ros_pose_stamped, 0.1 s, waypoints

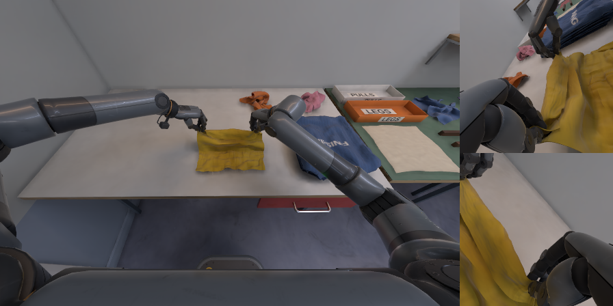R 627 -114 882, 9 4 -100, 89 44 10, 0, tips 17 46 120, 24 58 125, 6 58 124, -13 52 121. L 623 131 892, 8 -17 -98, -47 86 -18, 0, tips 16 -49 120, 24 -56 124, 6 -58 125, -13 -51 121. Base. Head 0 52. Camera 125 0 1358, 62 0 -78, 0 -100 0
right_pose: {position: {x: 0.6274, y: -0.1137, z: 0.8817}, orientation: {x: 0.527, y: 0.849, z: 0.041, w: 0.026}}
right_gripper: {position: 0.0000}
right_thumb: {thumb_x: 0.0171, thumb_y: 0.0464, thumb_z: 0.1204}
right_index: {index_x: 0.0245, index_y: 0.0581, index_z: 0.1248}
right_middle: {middle_x: 0.0056, middle_y: 0.0577, middle_z: 0.1240}
right_ring: {ring_x: -0.0130, ring_y: 0.0521, ring_z: 0.1210}
left_pose: {position: {x: 0.6233, y: 0.1305, z: 0.8922}, orientation: {x: -0.248, y: 0.964, z: -0.091, w: 0.020}}
left_gripper: {position: 0.0000}
left_thumb: {thumb_x: 0.0162, thumb_y: -0.0486, thumb_z: 0.1195}
left_index: {index_x: 0.0243, index_y: -0.0560, index_z: 0.1241}
left_middle: {middle_x: 0.0056, middle_y: -0.0580, middle_z: 0.1250}
left_ring: {ring_x: -0.0129, ring_y: -0.0506, ring_z: 0.1212}
base: {forward: 0.0000, left: 0.0000, turn_left: 0.000}
head: {pan: 0.001, tilt: 0.901}

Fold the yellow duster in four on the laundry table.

right_pose: {position: {x: 0.6104, y: -0.1160, z: 0.8843}, orientation: {x: 0.543, y: 0.838, z: 0.037, w: 0.024}}
right_thumb: {thumb_x: 0.0222, thumb_y: 0.0733, thumb_z: 0.1045}
right_index: {index_x: 0.0225, index_y: 0.0358, index_z: 0.1145}
right_middle: {middle_x: 0.0056, middle_y: 0.0468, middle_z: 0.1189}
right_ring: {ring_x: -0.0132, ring_y: 0.0525, ring_z: 0.1210}
left_pose: {position: {x: 0.6033, y: 0.1339, z: 0.8947}, orientation: {x: -0.247, y: 0.965, z: -0.088, w: 0.017}}
left_thumb: {thumb_x: 0.0213, thumb_y: -0.0716, thumb_z: 0.1055}
left_index: {index_x: 0.0224, index_y: -0.0355, index_z: 0.1142}
left_middle: {middle_x: 0.0056, middle_y: -0.0461, middle_z: 0.1190}
left_ring: {ring_x: -0.0130, ring_y: -0.0505, ring_z: 0.1212}
head: {pan: 0.004, tilt: 0.900}
